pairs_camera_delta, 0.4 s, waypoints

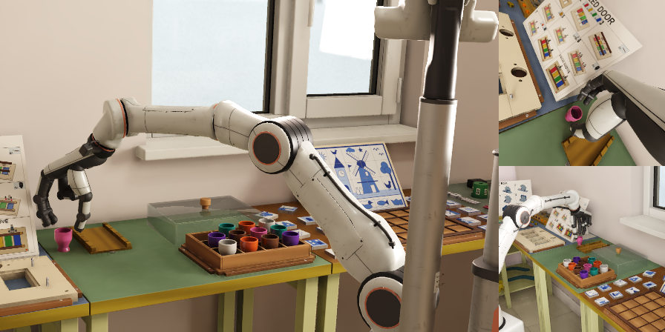R -429 126 1761, -7 97 23, -92 -16 37, 60, tips 22 26 176, 33 107 178, 8 107 178, -14 57 94, -30 56 85. Base. Camera 1382, 4 -97 -22

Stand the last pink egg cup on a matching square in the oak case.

position x=+0 y=+21 z=+5 rotation rx=+0.0 ry=+0.0 rz=-0.1 grip=-14 thumb thumb_x=+0 thumb_y=+5 thumb_z=+0 index index_x=+0 index_y=-9 index_z=+0 middle middle_x=+0 middle_y=-9 middle_z=+0 little little_x=-1 little_y=+0 little_z=+0 | base forward=+0 left=+0 turn_left=+0.0
